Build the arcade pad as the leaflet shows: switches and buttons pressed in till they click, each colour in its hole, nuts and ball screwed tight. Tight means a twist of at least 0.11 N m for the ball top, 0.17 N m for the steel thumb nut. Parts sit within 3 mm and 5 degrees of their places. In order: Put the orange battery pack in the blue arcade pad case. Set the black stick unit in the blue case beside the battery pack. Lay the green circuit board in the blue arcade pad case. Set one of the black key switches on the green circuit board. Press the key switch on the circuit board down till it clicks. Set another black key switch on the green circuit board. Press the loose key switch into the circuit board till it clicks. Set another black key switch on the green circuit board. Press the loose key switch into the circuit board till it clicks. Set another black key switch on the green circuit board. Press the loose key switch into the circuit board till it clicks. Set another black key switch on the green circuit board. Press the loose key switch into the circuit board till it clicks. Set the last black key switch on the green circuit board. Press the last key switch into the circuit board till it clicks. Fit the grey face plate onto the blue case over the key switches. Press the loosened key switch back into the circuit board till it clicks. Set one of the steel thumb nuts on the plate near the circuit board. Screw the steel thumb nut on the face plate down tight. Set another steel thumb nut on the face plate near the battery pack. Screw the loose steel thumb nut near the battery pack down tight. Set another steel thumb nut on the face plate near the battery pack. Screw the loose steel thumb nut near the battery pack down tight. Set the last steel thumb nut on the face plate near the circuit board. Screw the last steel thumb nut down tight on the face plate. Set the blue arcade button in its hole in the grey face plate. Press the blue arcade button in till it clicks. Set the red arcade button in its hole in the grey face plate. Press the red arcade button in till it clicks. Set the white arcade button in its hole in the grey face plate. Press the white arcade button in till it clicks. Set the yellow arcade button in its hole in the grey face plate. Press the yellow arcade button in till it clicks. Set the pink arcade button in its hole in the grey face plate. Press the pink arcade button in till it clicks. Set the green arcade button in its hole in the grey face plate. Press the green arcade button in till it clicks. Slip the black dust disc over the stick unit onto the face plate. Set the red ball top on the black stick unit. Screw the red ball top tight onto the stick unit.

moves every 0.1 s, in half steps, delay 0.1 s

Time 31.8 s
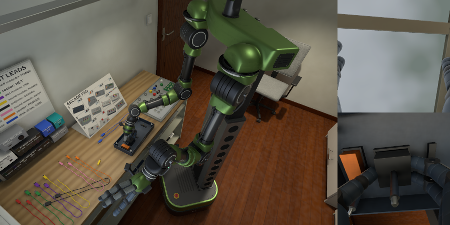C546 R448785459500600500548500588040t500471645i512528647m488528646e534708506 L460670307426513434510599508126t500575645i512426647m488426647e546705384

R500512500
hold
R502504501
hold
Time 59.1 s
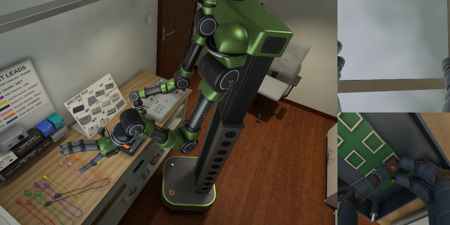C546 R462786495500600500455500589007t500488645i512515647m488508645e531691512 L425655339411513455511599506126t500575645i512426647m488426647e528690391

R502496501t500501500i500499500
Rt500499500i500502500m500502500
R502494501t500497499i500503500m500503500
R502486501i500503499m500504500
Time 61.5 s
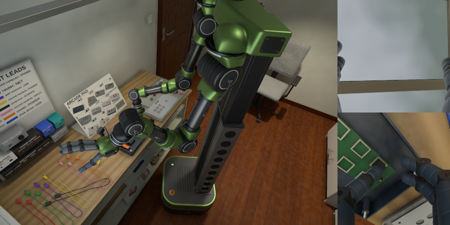C546 R458780498494599512455486588025t500475649i512518646m488517646e535691511 L424655340411513455512599505126t500575645i512426647m488426647e528690391

R503484499t500506497
Rt500505498
hold
hold
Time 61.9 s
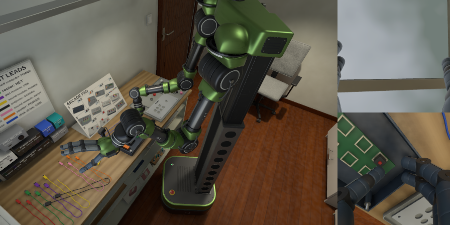C546 R459777498494599512455486588021t500480646i512518646m488517646e536692511 L425655339411513455511599506126t500575645i512426647m488426647e528690391

hold
R510484511t500499500i500502500m500502500
R520474523499500502500
R540476550497498505500
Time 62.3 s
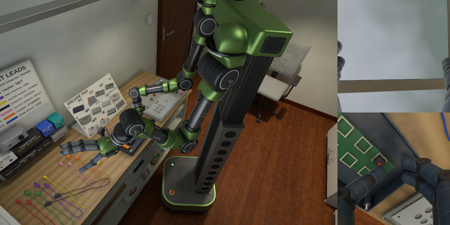C546 R459776498494599512455486588020t500481646i512518646m488518646e536692511 L425655339411513455511599506126t500575645i512426647m488426647e528690391

R562488578496496509500
R579500604497496512500
R590506618497496512500
R597508623496496514500
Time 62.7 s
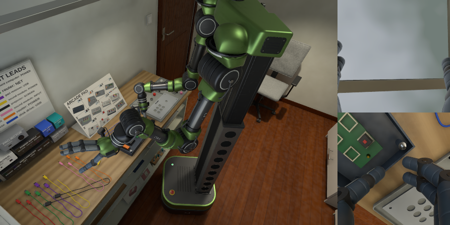C546 R466774508490599510454486588022t500480646i512520647m488519646e547693513 L425655339411513455511599506126t500575645i512426647m488426647e528690391

R598508624496496514500
R600508625496496514500
R599508627497496512500
R599508627497494512500
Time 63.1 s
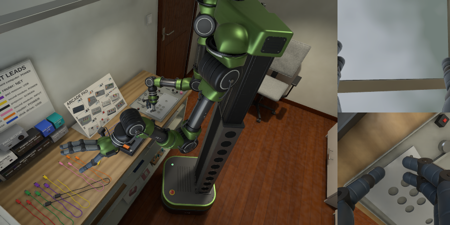C546 R480775528482598507454486587023t500480646i512520647m488519646e559693509 L425655340411513455511599506126t500575645i512426647m488426647e528690391

R597508626497494512500
R599508627497496512500
R599510627495496511500
R599510627495496511500
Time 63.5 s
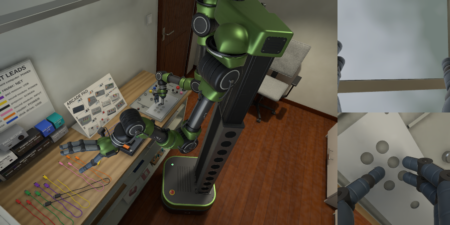C546 R495776548475597503452485586023t500480646i512520647m488519646e560692505 L425655339411513455511599506126t500575645i512426647m488426647e528690391

R598510629495496511500
R599508627496496509500
R600508629496496509500
R600508629495494511500
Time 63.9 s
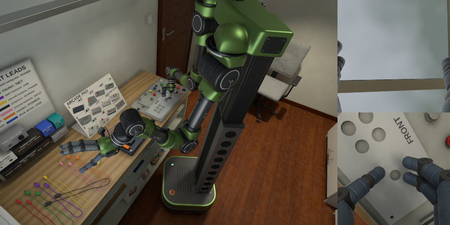C546 R510778567468595499451485586023t500480646i512520647m488519646e554693510 L425655339411513455511599506126t500575645i512426647m488426647e528690391

R598508629495494511500
R595506622495494511500
R588506613496496509500
R573504594497496507500
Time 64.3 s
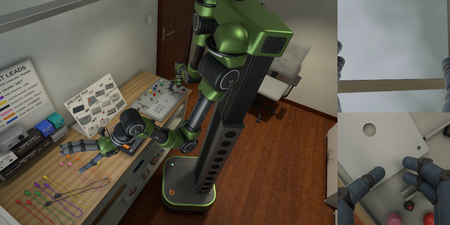C546 R525779587462592495450484585023t500480646i512520647m488519646e550692526 L425655340411513455511599506126t500575645i512426647m488426647e528690391

R557502571
R537500544499498502500
hold
hold
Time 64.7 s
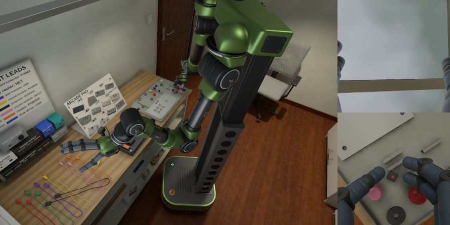C546 R534780600458591492449484584023t500480646i512520647m488519646e551688542 L425654340411513455511599505126t500575645i512426647m488426647e528690391

hold
hold
hold
R502520501
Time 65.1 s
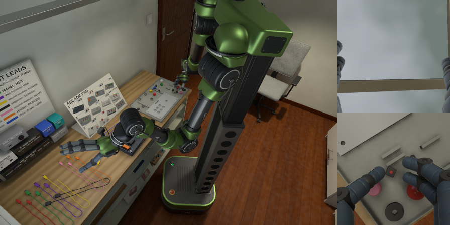C546 R535780601459591492449484584023t500480646i512520647m488519646e552688543 L425655340411513455511599506126t500575645i512426647m488426647e528690391

R501538498
R501552498499498502500
R501552498
R503538499
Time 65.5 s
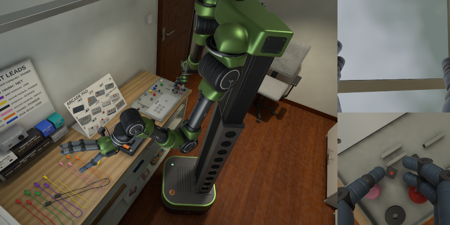C546 R535784601458591492449484584023t500480646i512520647m488519646e552686547 L425654340411513455511599506126t500575645i512426647m488426647e528690391

hold
hold
hold
hold
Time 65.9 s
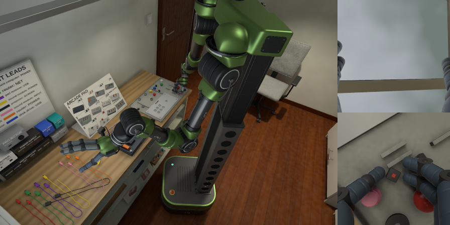C546 R535789601458590491448484584022t500480646i512520647m488519646e552684551 L425654340411513455511599505126t500575645i512426647m488426647e528690391

hold
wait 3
Rt500499500
R502498496
hold
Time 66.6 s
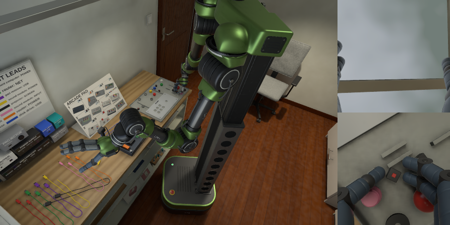C546 R535789601458590491448484584023t500480646i512520647m488519646e552684551 L425654340411513455511599505126t500575645i512426647m488426647e528690391

hold
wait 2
Rt500505500i500495500m500496500
hold
Rt500505500i500495500m500496500
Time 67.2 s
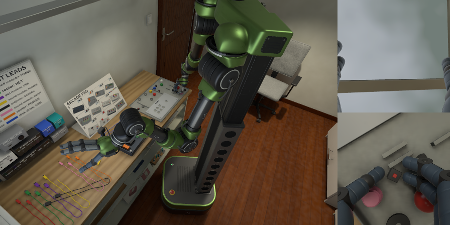C546 R535789601458590491448484584022t500480646i512519647m488519646e552685551 L425654340411513455511599505126t500575645i512426647m488426647e528690391

Rt500505500i500495500m500496500
Rt500505500i500495500m500496500
Rt500502500m500498500
Rt500503498i500499499m500498499
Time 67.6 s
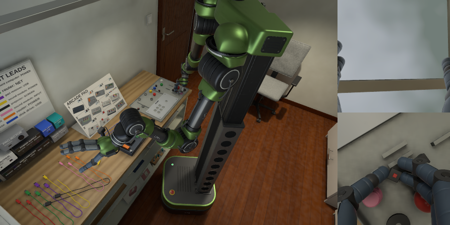C546 R535789601458590491448484584011t500486646i512513647m488515647e552685551 L425654340411513455511599505126t500575645i512426647m488426647e528690391

Rt500505497i500498498m500495498
R501490498t500506497
R499468497i500497499m500493497
R487456481500488500500t500504499
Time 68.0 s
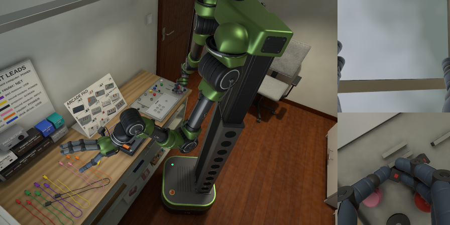C546 R535789601458590491448484584008t500488644i512510645m488515647e552685551 L425654340411513455511599505126t500575645i512426647m488426647e528690391

R469454450500466500500
R446464419500444500500m500493498
R431476394500428500500
R420484380500420500500
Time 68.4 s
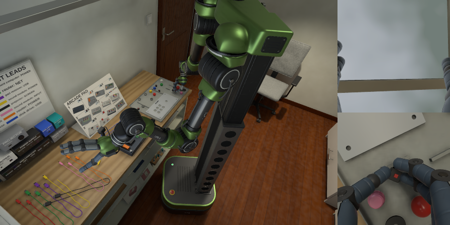C546 R531783595460591486437484576007t500488645i512508645m488515646e550689540 L425654340411513455511599505126t500575645i512426647m488426647e528690391

R416490374500416500500
R414492373500414500500
R415492371499414502500
R415492371499414502500
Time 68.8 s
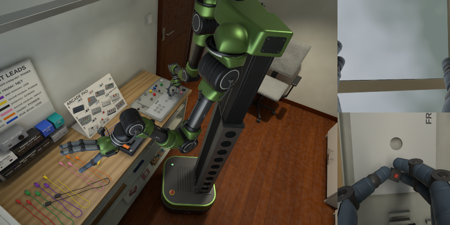C546 R518781575471591470410485541007t500488645i512508645m488515647e547692526 L425655340411513455511599506126t500575645i512426647m488426647e528690391

R415492371499416502500
R415494371499416502500
R415494371497418501500
R416494369497418501500
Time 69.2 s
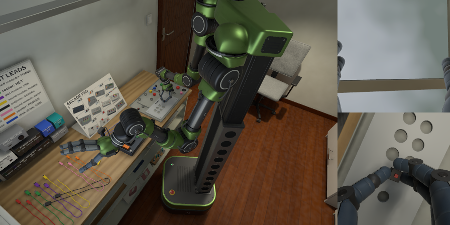C546 R505780555487591460401485496007t500488645i512508645m488515647e548693517 L425655340411513455511599506126t500575645i512426647m488426647e528690391

R417494368497418501500
R418494366499416502500
R418494364497416501500
R421492363497416501500
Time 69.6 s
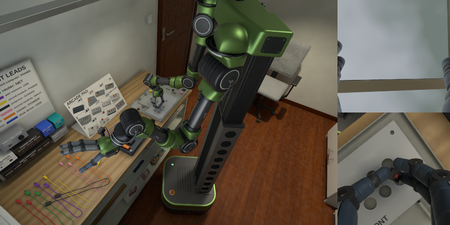C546 R492779534507591459413485453007t500488645i512508645m488515647e546693515 L425655340411513455511599506126t500575645i512426647m488426647e528690391

R422492361497416501500
R425492358496414503500
R428492357497414501500
R434500365497418501500m500492497
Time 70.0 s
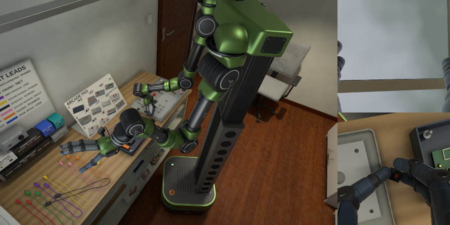C546 R480778513525591466443485419007t500488645i512508645m488515647e536692513 L425655339411513455511599506126t500575645i512426647m488426647e528690391

R442510380497428501500
R457526409497446501500
R475538446497466501500
R490538475
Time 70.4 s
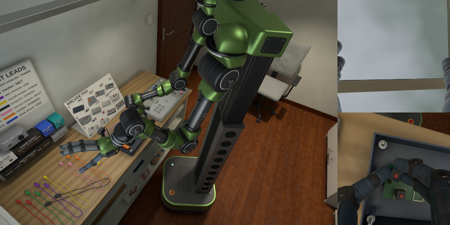C546 R471779493537590478481485403007t500488645i512508645m488515647e523688505 L425655339411513455511599506126t500575645i512426647m488426647e528690391

R497526492
hold
hold
hold
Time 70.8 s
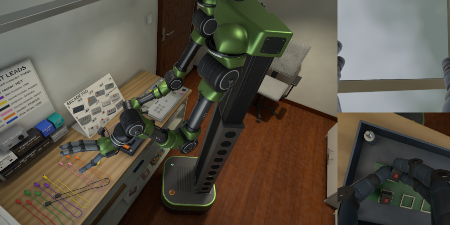C546 R470784490538590480488484402007t500488645i512508645m488515647e517686503 L425655339411513455511599506126t500575645i512426647m488426647e528690391

hold
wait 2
R501500503
R500500504
hold
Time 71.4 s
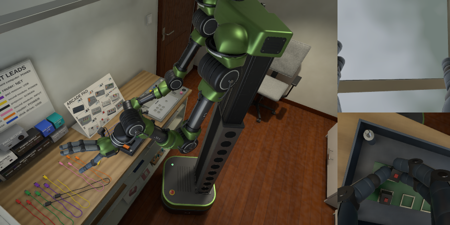C546 R469784490538590480488484402007t500488645i512508645m488515647e517686503 L425655339411513455511599506126t500575645i512426647m488426647e528690391

hold
hold
hold
R503498504495490506500
R504498506490480513500
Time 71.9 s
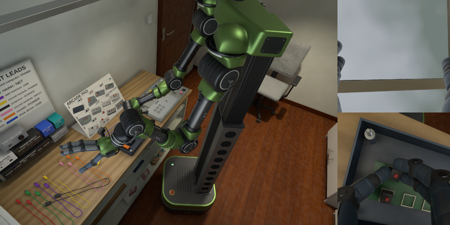C546 R469784490538590480488484402007t500488645i512508645m488515647e517686503 L425655339411513455511599506126t500575645i512426647m488426647e528690391

R506498507489474515500
R506500507490476513500
R505502504
R503506504496492505500
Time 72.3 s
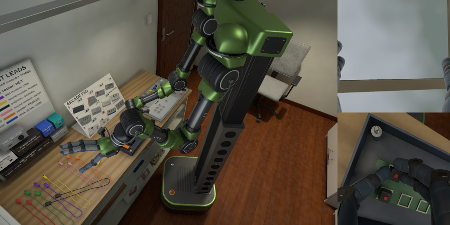C546 R469784491534592479501478403007t500488645i512508645m488515647e524688505 L425655339411513455511599506126t500575645i512426647m488426647e528690391

R502508501
R500508500
hold
R502502501
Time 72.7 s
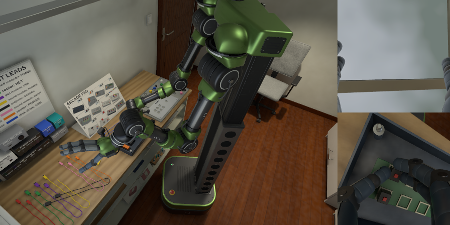C546 R469786491534592479504476403007t500488645i512508645m488515647e525688505 L425655339411513455511599506126t500575645i512426647m488426647e528690391

hold
hold
Rt500502499m500496498
R502498501t500499500m500499500
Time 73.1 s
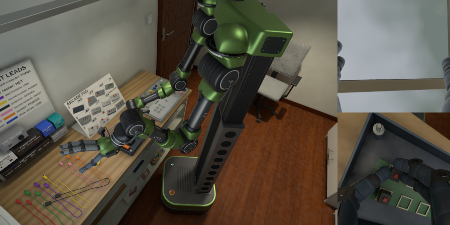C546 R469786491534592479504476403007t500488645i512508645m488515647e524688505 L425655339411513455511599506126t500575645i512426647m488426647e528690391

R502496501t500498500i500502500m500502500
R502494501t500497500i500503500m500503500
R502488501t500497500i500504500m500503500
R502480501499500502500i500504500
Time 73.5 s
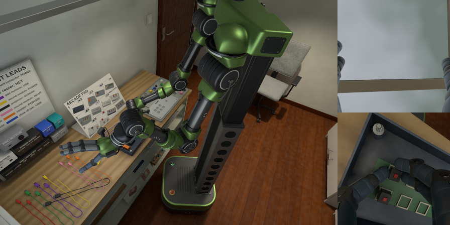C546 R469786491534592479504476403011t500485645i512510645m488517647e525688505 L425655339411513455511599506126t500575645i512426647m488426647e528690391

R502472496502500510500t500498500i500505501m500500499
R502472490505498522500i500505502m500499500
R507478477510498545500t500498500
R507488466513496561500i500503501
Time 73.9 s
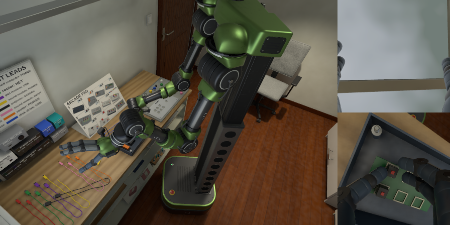C546 R469782490528594481505478403016t500483645i512515646m488518646e529690506 L425655339411513455511599506126t500575645i512426647m488426647e528690391

R507496470510496553500
R504502482506498534500
R501514494
R498526499
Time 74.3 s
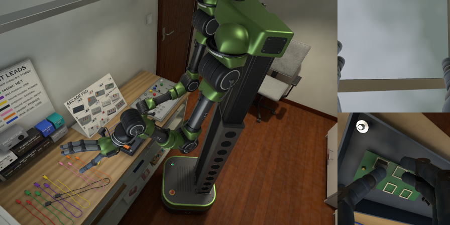C546 R469781486503599486512486402019t500481645i512517647m488517647e544692508 L426654339411513455511599506126t500575645i512426647m488426647e528690391

R500534500
R502538501t500498502
R504536500
R505530498t500493505
